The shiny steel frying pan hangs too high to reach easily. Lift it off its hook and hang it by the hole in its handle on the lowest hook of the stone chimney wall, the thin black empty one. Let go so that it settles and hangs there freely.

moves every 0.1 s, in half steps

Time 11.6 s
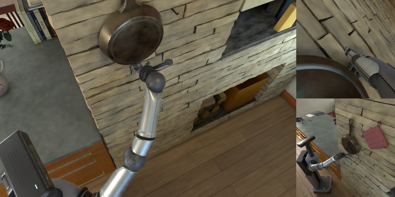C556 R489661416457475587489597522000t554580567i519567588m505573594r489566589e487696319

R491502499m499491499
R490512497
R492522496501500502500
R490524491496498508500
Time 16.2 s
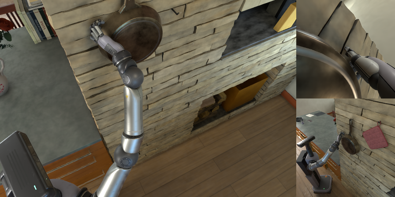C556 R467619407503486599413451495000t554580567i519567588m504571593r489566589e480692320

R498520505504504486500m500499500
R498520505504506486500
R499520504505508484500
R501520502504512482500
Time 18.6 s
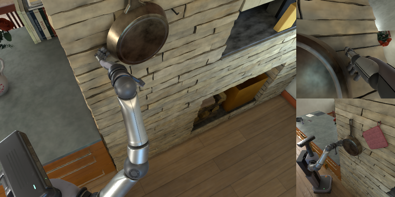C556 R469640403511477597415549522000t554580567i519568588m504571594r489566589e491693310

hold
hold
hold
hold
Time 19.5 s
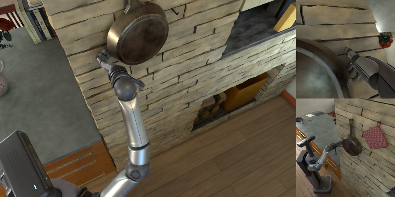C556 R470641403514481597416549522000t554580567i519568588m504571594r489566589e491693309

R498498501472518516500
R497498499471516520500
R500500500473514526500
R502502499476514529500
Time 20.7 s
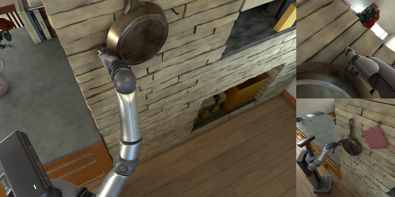C556 R472644403526521594404514523000t554580567i519567588m504571594r489566589e481688313

hold
hold
R497500503511498507500
R498502505519496513500r500499500
R498504505527494516500
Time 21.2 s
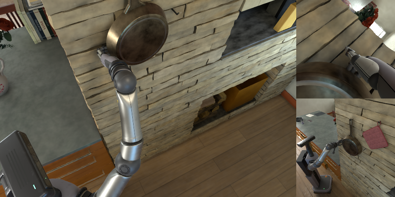C556 R471644403525518595403510523000t554580567i519567588m504571594r489566589e484689312

R499506504531494517500r500499499
R497506503532494514500
R495506504535494511500r500499499
R494504502536494507500i500501500
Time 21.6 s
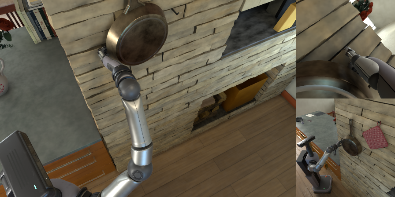C556 R471645404521506598402500521000t554580567i519567588m504571594r489566588e494695309

R494504502535494503500r500500501
R496500499528494490500
R496498499522492478500
R495492498518492466500
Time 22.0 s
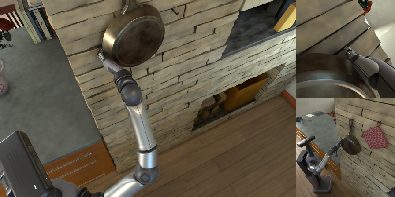C556 R471645404517487598402498517000t554580567i519568588m504571594r489566589e499701308

R495492498514494461500
R494490496509498457500
R494490494503504454500
R494490494499508454500
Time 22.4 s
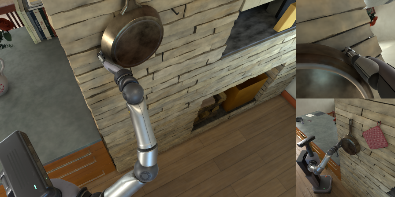C556 R471643404512478597403518516000t554580567i519568588m504571594r489566589e498700310

R493490492498510452500
R491490492497510453500
R492490494497510454500
R492492496497508467500
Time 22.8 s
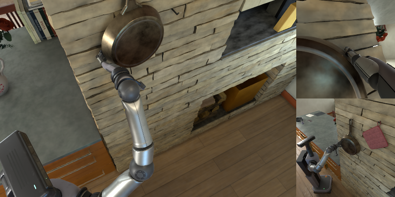C556 R470642403511476597412542520000t554580567i519568588m504571594r489566589e494696310

R495496498
R495498498499502492500
hold
R497498499i500499500
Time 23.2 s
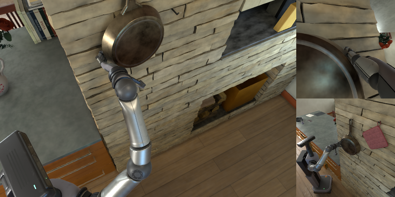C556 R470641403511476597416550522000t554580567i519568588m504571594r489566589e492694310

hold
hold
R500516500509502490500i500494497m500493497r500494497
R503534501518506479500i500499500m500488493r501489493
R510550503524508473500m500488493r501489493
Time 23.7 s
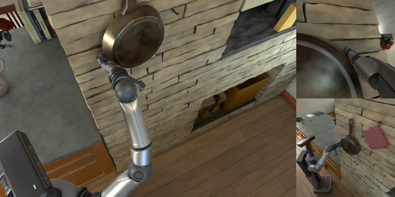C556 R470643403511472595418552525000t554580567i519564587m504565591r489560586e494696309

R514554504527508468500m500489492
R517552507526506466500m500491492r500503502
R520548510526506464500m500492491
R526544514526508464500m500493491
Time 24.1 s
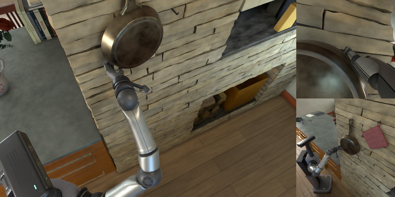C556 R472650403509459591428560535000t554580567i519566588m504554582r490556584e502703305

R533540516523508463500i500495496m500499499r500497498
R541536520519510464500t499501500i500494496m500499498r500496498
R544532523515510463500t497502499i500494496m500498497r500496497
R546524524513512464500t496502499i500494497m500497496r500495497
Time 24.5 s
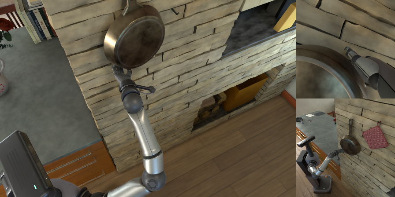C556 R479656406503446584444569546000t553581567i519561584m505550576r490555583e506708303

R547516526512514466500i500495497m500498497r500496497
R549510526511514471500t496502499i499496497m500499497r500497497
R549508526511514477500t496502499i499496497m500498497r500497497
R549506526510514480500i499496496m500498497r500496496
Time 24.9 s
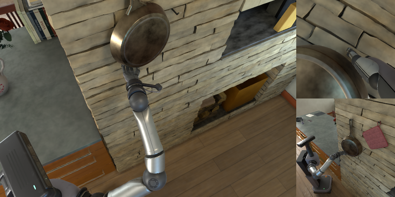C556 R486657410500440580460574554000t548583566i519555581m504546574r490551579e506709304

R547506526509514482500i500496496m500498496r500496496
R547504526509514482500i500496496m500498496r500497496
R543504526509514484500t499500500i500496496m500498496r500497496
R532504519m500498496
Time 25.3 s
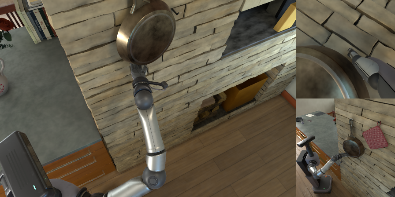C556 R493657413500436577471574561000t546584565i519550576m504542571r490546574e506710306

R518504511504506494500i500497497m500498496r500498497
Ri500497497m500499496r500498497
Ri500498497m500499496r500498497
Ri500498497m500499496r500498497
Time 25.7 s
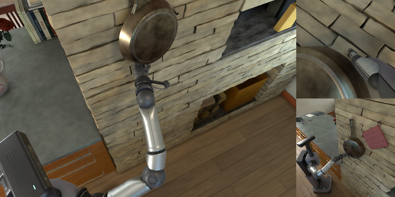C556 R496657415500435576475573563000t546584565i519547572m504539569r490544571e506710307

Ri500498497m500499496r500498497
Ri500498497m500499496r500498497
R498506501498498501500i500498497m500499496r500499497
R497506499498496501500i500498497m500499496r500499497
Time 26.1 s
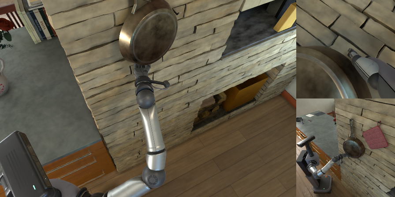C556 R496657415500435576475573563000t546584565i519545570m504537566r490542568e506710307

R495506498i500498497m500499496r500499497
R497506497499496503500i500498496m500499496r500499497
R497506497499496503500m500499496r500499497
R497506497497494503500i500499496m500499496r500499497
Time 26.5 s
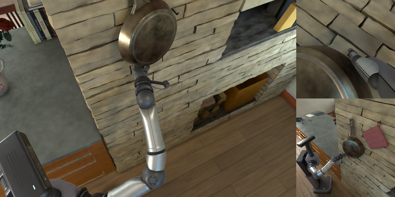C556 R495657414499435576473574562000t546584565i519542566m504534563r490540564e506711306

R494506496i500499496m500500496r500499497
R494506496496494501500m500500496r500499497
R494506496498494501500i500499497m500500496r500499497
R497506497499494503500i500499497m500500496r500499497
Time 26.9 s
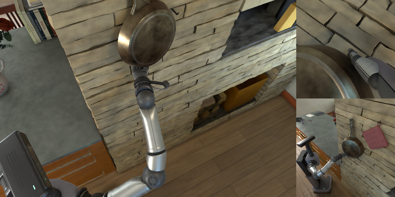C556 R493657413497437577471575560000t546584565i519541563m504533561r490538562e506711306

R497506497499494503500i500499497m500500496r500499497
R497506497i500499497m500500496r500500497
R494508496499494503500i500499497m500500496r500500497
R494508496i500500497m501500496r500500497
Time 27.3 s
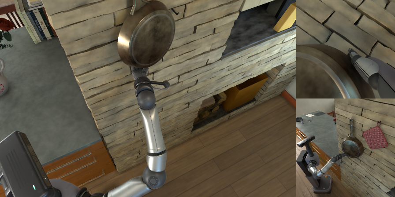C556 R493657412496437578468574559000t546584565i518539561m504532558r490537559e506711306

R494508496497494503500i500500497m501500496r500500497
R495508498i500500497m501500496r500500497
R495508498496494501500i500500497m500500496r500500497
R495508498i501500497m500500496r500500497
